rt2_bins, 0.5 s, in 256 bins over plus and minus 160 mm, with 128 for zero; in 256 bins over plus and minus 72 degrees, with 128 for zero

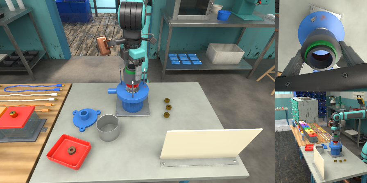R 389 -53 213, 0 0 -100, 86 50 0, 78. Camera 927 -60 582, -75 4 -66, 4 100 2

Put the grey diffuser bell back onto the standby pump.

0 128 128 97 128 128 128 92
